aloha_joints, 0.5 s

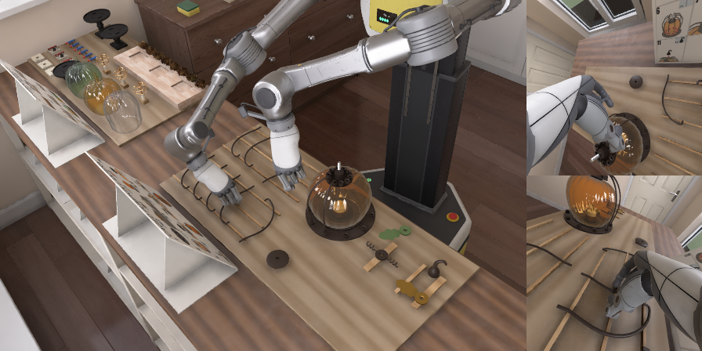R joints 52 31 -42 49 95 -77 -62, 689 -220 801, -25 5 -97, 21 98 0, 7, tips 17 34 122, 19 68 124, 7 47 80, -11 43 71. L joints 100 24 -102 82 94 -80 110, 671 4 1004, -39 -7 -92, -71 -61 35, 26, tips 15 -21 122, 17 -80 123, 6 -47 80, -10 -43 71. Torso joints 785. Base. Camera 1386 620 1903, -51 -51 -69, -63 77 -10
[1.737, 0.418, -1.774, 1.424, 1.642, -1.396, 1.922, 0.25, 0.015, -0.021, 0.122, 0.017, -0.080, 0.123, 0.006, -0.047, 0.080, -0.010, -0.043, 0.071, 0.909, 0.541, -0.740, 0.858, 1.665, -1.339, -1.080, 0.07, 0.017, 0.034, 0.122, 0.019, 0.068, 0.124, 0.007, 0.047, 0.080, -0.011, 0.043, 0.071, 0.785, 0.000, 0.000, 0.000]

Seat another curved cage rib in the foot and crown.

[1.645, 0.418, -1.577, 1.203, 1.764, -1.331, 1.259, 0.25, 0.015, -0.021, 0.122, 0.017, -0.080, 0.123, 0.006, -0.047, 0.080, -0.010, -0.043, 0.071, 0.908, 0.543, -0.740, 0.860, 1.665, -1.339, -1.079, 0.07, 0.017, 0.033, 0.122, 0.019, 0.067, 0.124, 0.006, 0.047, 0.080, -0.011, 0.043, 0.071, 0.785, 0.000, 0.000, 0.000]
